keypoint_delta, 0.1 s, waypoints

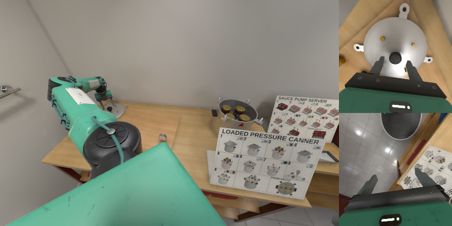R 371 307 -24, 0 100 0, -54 0 84, 110. L -505 569 739, 1 100 0, 85 -1 52, 64. Base. Head 57 41. Camera 1453, 0 66 75, 100 0 0

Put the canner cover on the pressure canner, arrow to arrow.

R500500499500500501500500501 L500526499498499501498499501 B500500499 E495500
